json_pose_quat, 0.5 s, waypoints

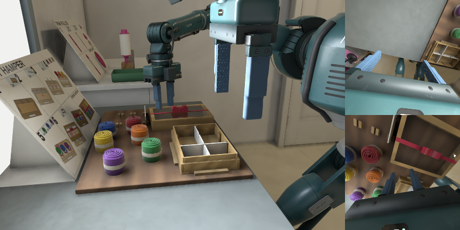R 456 -252 105, -2 5 -100, -83 -55 -1, 36. L 399 197 254, 0 0 -100, 0 -100 0, 110. Base. Camera 527 539 357, -11 -93 -34, -99 13 -3
{"right": {"position": [0.456, -0.252, 0.105], "rotation": [0.015, -0.881, 0.472, 0.022], "gripper": 0.036}, "left": {"position": [0.399, 0.197, 0.254], "rotation": [0.001, 1.000, 0.001, 0.000], "gripper": 0.110}, "base": [0.000, 0.000, 0.000]}

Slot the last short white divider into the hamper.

{"right": {"position": [0.516, -0.369, 0.091], "rotation": [0.028, -0.704, 0.710, 0.026]}, "left": {"position": [0.399, 0.196, 0.254]}}
